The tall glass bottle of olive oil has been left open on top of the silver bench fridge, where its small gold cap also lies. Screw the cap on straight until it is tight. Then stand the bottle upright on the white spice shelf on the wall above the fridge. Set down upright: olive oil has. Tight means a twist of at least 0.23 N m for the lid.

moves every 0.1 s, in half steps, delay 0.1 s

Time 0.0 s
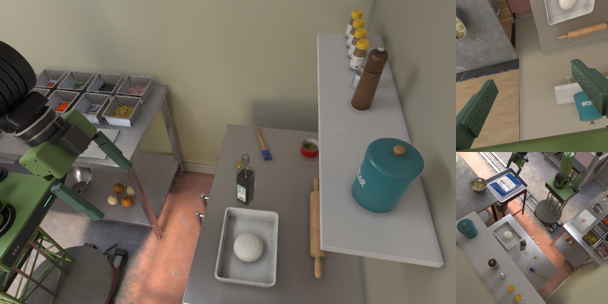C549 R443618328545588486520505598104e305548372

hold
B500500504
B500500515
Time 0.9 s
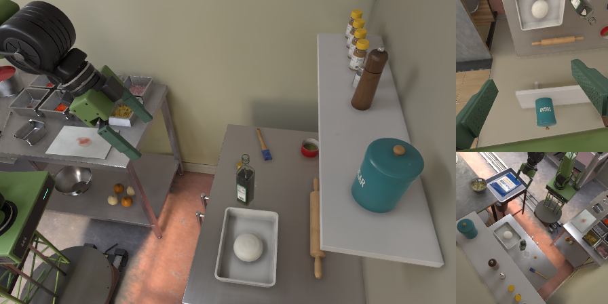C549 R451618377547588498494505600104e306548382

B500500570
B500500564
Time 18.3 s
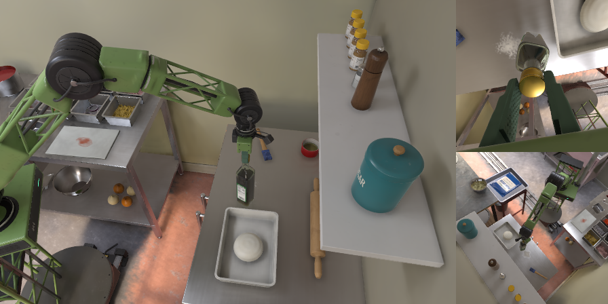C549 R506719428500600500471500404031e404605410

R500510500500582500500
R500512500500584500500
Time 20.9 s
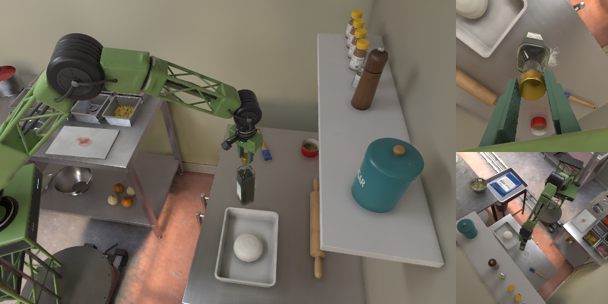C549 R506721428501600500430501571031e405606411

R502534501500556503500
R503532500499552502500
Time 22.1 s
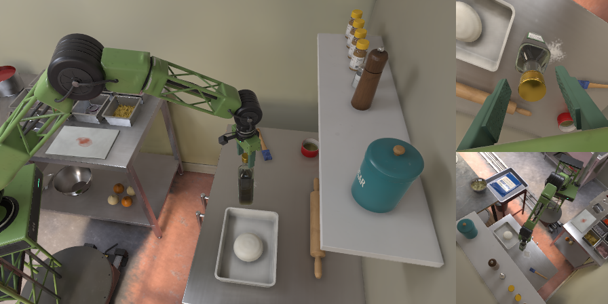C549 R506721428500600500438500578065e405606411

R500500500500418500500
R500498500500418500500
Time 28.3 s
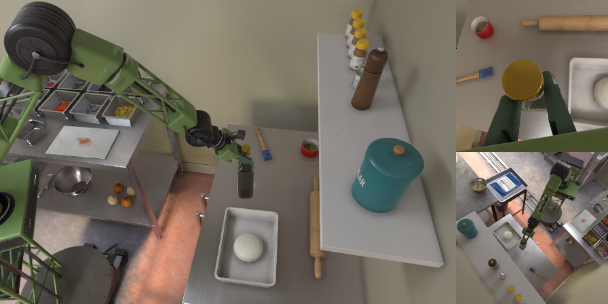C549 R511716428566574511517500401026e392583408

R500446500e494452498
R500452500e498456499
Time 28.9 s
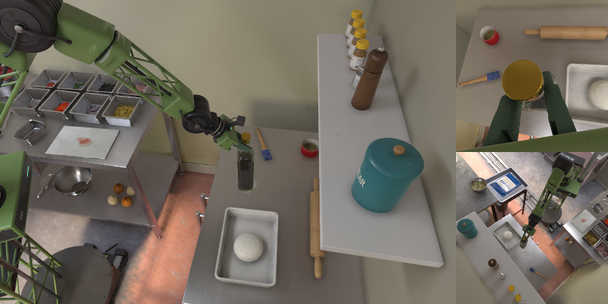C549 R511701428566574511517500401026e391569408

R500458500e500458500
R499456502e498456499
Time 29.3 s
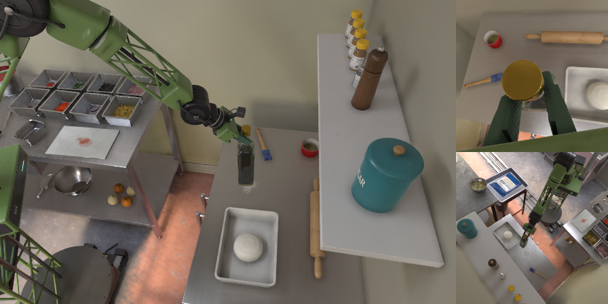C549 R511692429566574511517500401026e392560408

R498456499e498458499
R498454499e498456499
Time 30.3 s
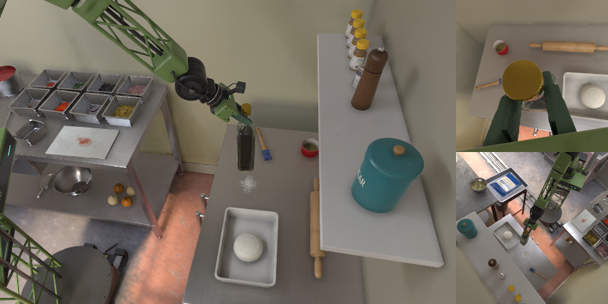C549 R511669428566574511517500401026e391537408

R497464500e503462500
R499472502e504468501
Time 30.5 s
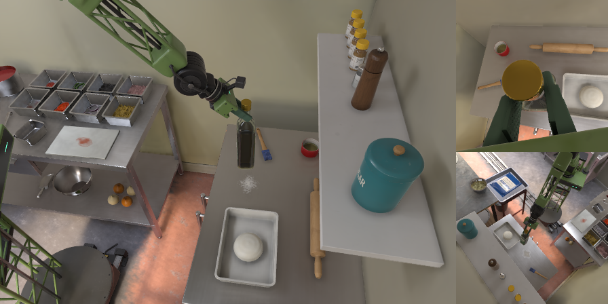C549 R511666428566574511517500401026e392533408

R498482499e504482501
R498490499
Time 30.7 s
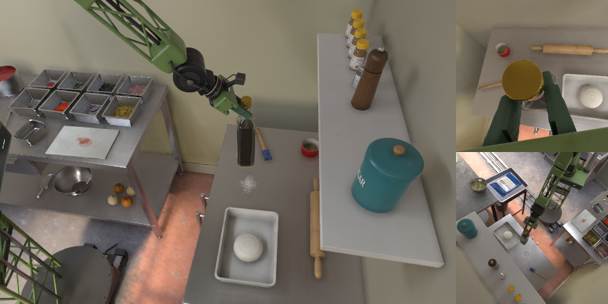C549 R511664429566574511517500401026e393531409

hold
hold
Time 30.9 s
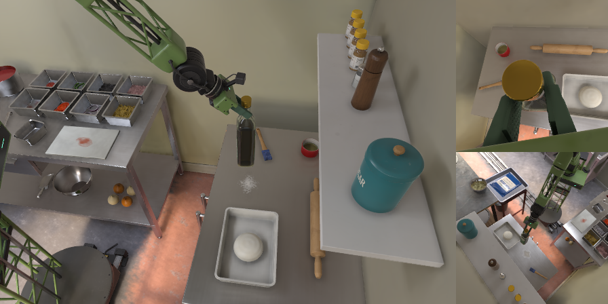C549 R511664428566574511517500401026e393531409

hold
hold
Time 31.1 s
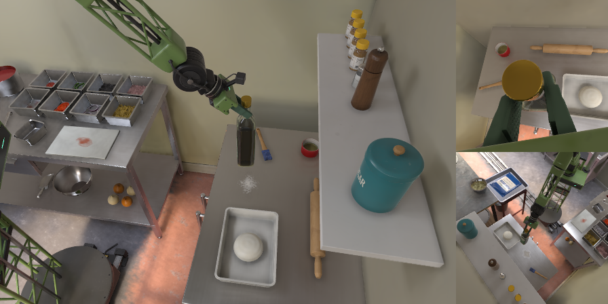C549 R511664428566574511517500401026e392531409

R502484497
R505468494
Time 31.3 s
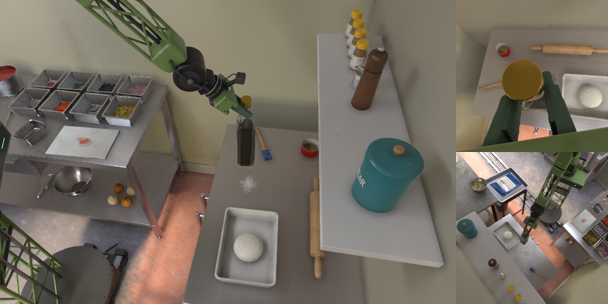C549 R511663428566575511517500401026e392531408

R509450489
R512436484501502498500
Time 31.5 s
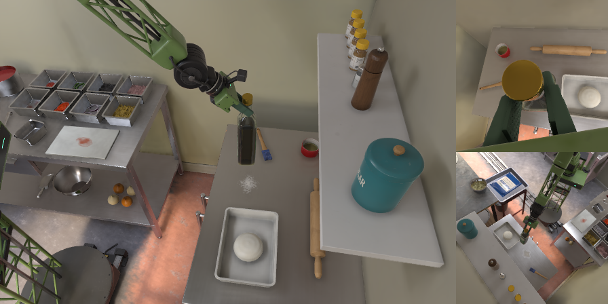C549 R512657427566575511516500401026e390529407

R519420482501504498500
R523406480
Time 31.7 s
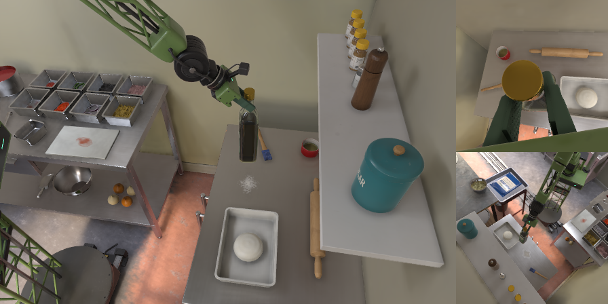C549 R514651425565575510515500401026e388526406

R523394477500502497500
R524390476500504497500
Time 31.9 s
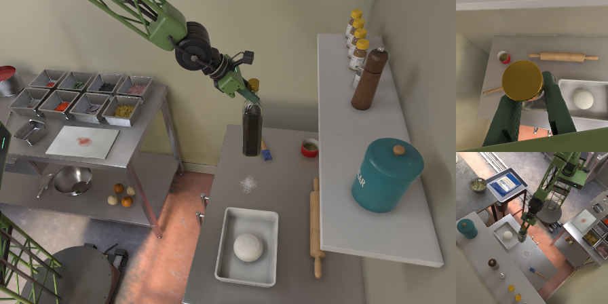C549 R517640423566575509514500401026e384523404

R527388475
R527390475501504498500
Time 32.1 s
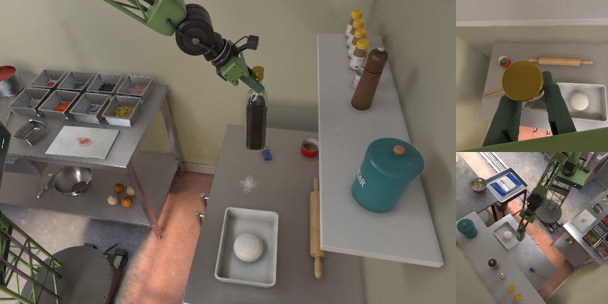C549 R520629420566575508513499401026e381520402

R525390474
R528390474500504497500
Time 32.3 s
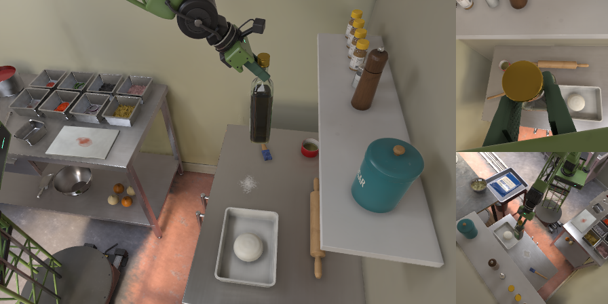C549 R522617417566575508512500401026e378518400

R535394474
R547400473502504497500
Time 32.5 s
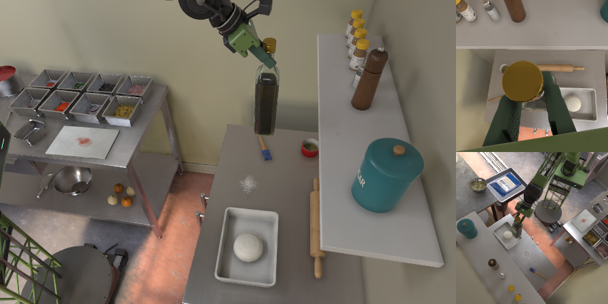C549 R527603414566575507510500401026e377517399

R561418471502504497500
R573438471500504497500
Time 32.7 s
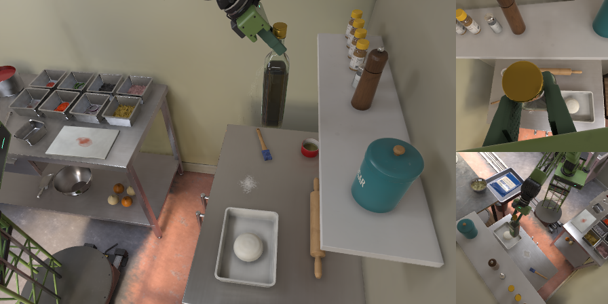C549 R532597411566575506509501400026e379519398

R587466476
R593484479501504496500
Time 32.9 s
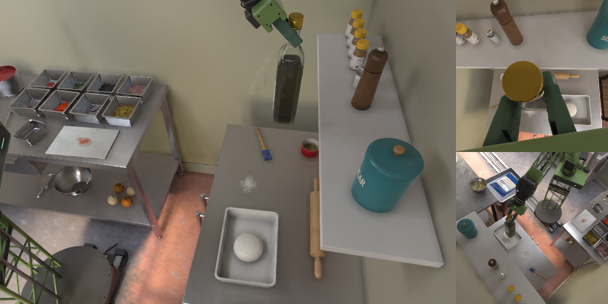C549 R544593408566575505508500400026e386524397

R593498479
R592504480500502497500
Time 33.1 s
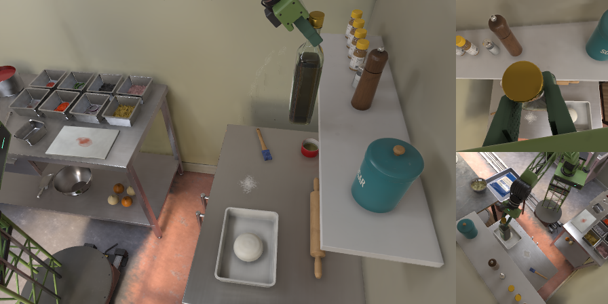C549 R551593406567575504506500400026e395532396

R592508483500502497500
R590510482500504497500
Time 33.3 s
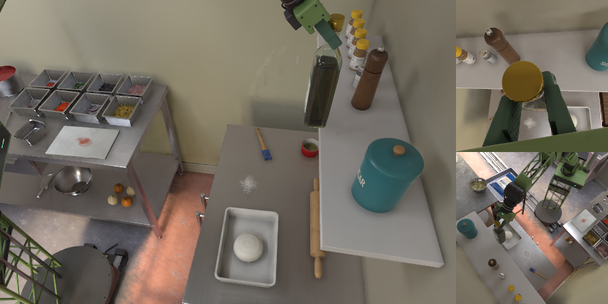C549 R561594404566575504506500400026e404541395

R579506483
R569504486
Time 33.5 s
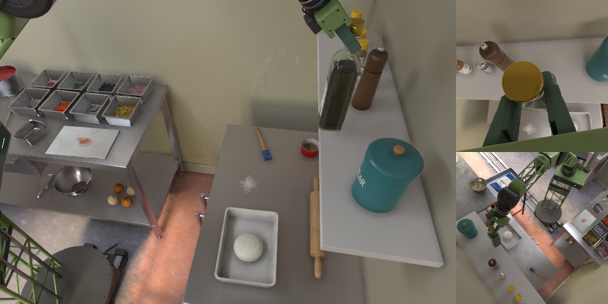C549 R570596402566575503504500400026e413552395

R551506489
R535510491
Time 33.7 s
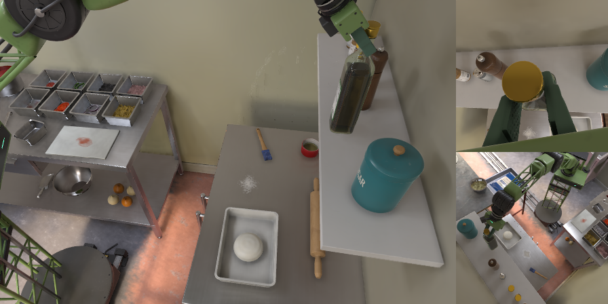C549 R577597401567575503505500400026e419561394

R518510496501502498500
R508512496
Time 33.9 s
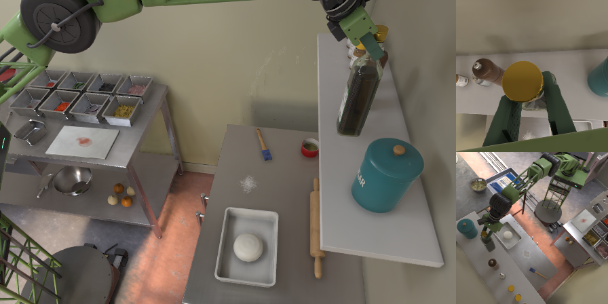C549 R579599400567574503504500400026e422565394

R506516499
R500514500
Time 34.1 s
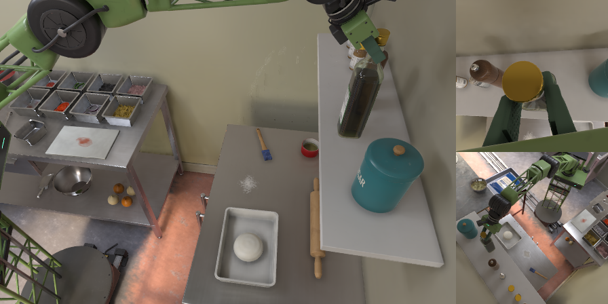C549 R580601400567574503504500400026e423566394

R494506501
hold
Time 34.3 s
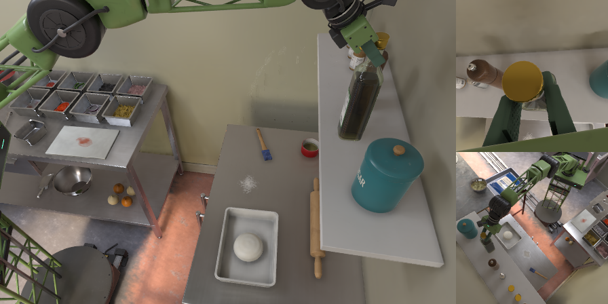C549 R580602400567574503504500400026e422566394

hold
hold
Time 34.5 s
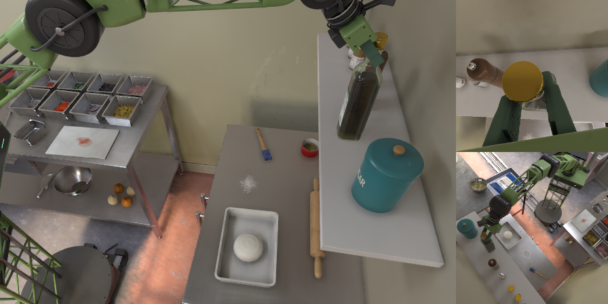C549 R580602400567574503504500400026e422566394

R500504500500500500538
hold
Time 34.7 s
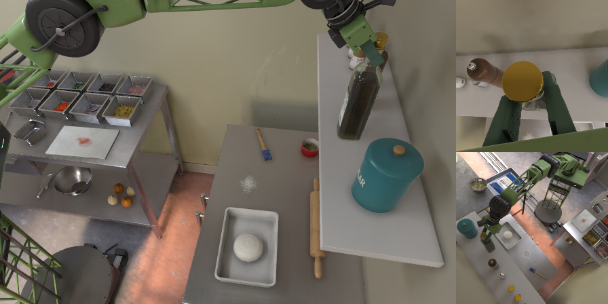C549 R580602400567574503504500400030e422566394

hold
R503500500
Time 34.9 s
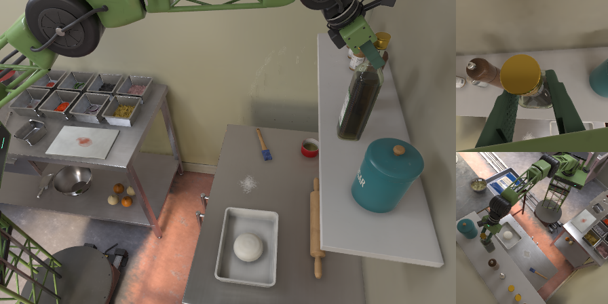C549 R580602400567574503504500400049e422566394

hold
R500500500
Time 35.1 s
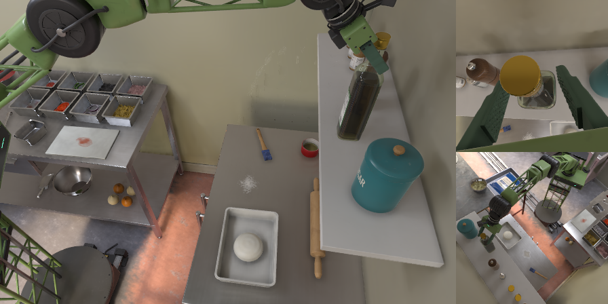C549 R580602400567574503504500400065e423566394

R490498500499500502500
R477494500500500503500
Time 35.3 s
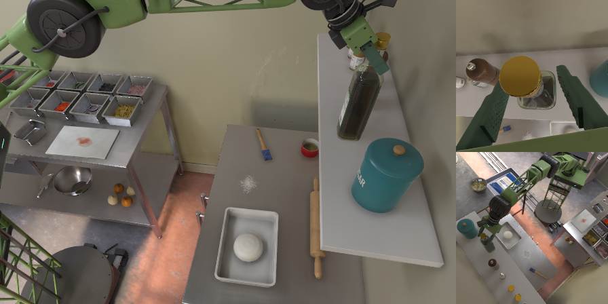C549 R579602400567575502504500400065e422565394

R458488498501500506500
R438480495500500510500
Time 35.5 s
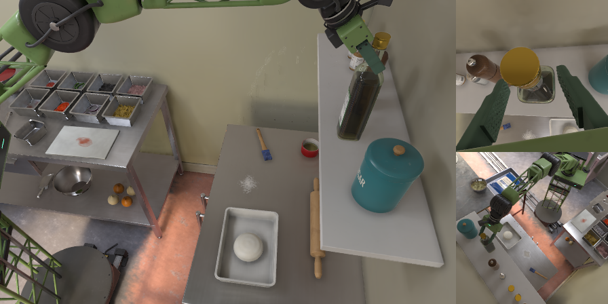C549 R575601400565576503504500400065e418560394

R420476496500500513500
R407474496499500514500
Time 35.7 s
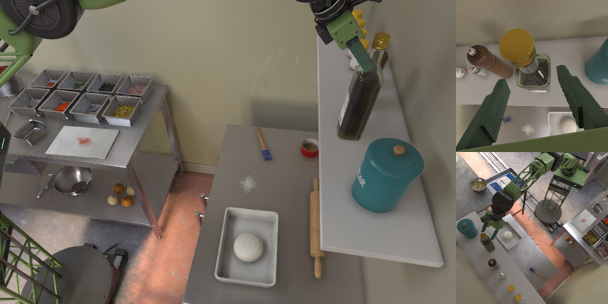C549 R567599399562578503504500400065e412551393

R407476496499500514500
R416478498499500514500
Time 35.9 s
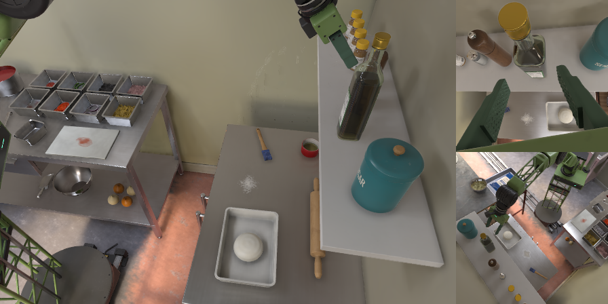C549 R557596399558581502504500400065e404542393

R436484498499500512500
R456490498499500507500
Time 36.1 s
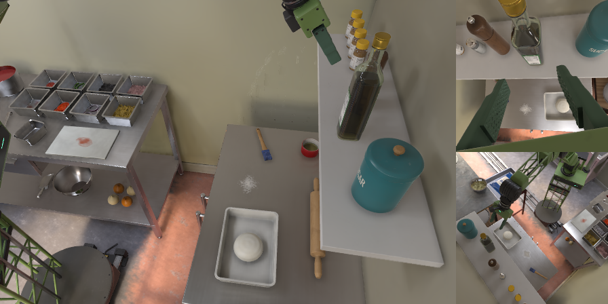C549 R549594399555583502504500400065e399536393

R476494499501500506500
R491496498
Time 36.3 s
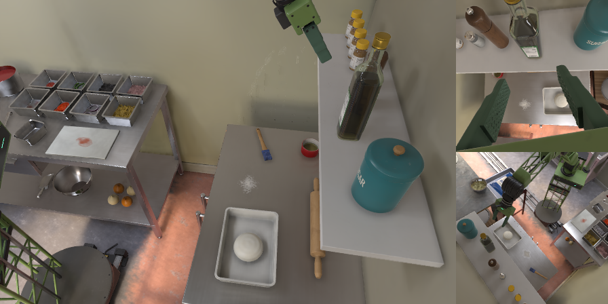C549 R546593399554584502504500400065e397534393

hold
hold
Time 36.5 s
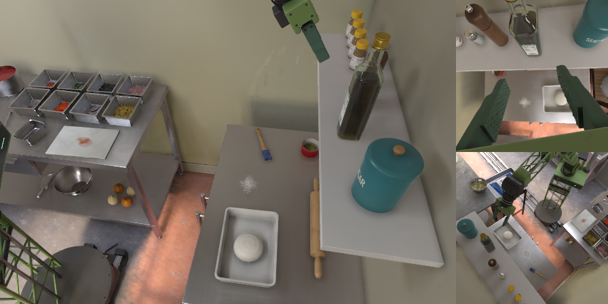C549 R546593398553585502504500400065e397534393

hold
hold
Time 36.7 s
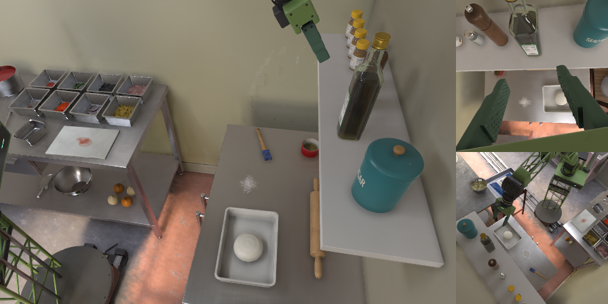C549 R546593399553585502504500400065e397534393

hold
R502500501
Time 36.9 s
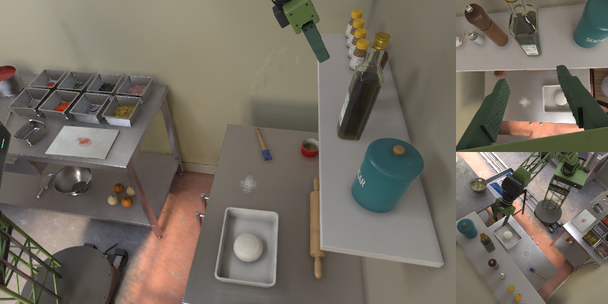C549 R546593399553585502504500400065e397534393

hold
hold
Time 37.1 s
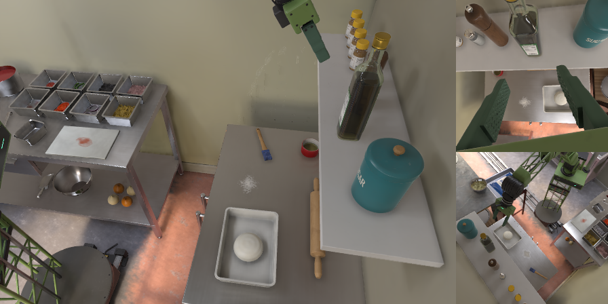C549 R546593399553585502504500400065e397534393

hold
R500500500
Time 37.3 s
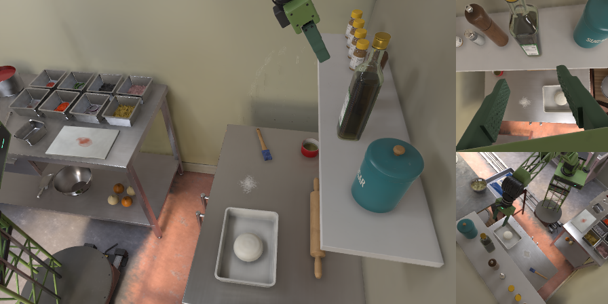C549 R546593399553585502504500400065e397534393

done
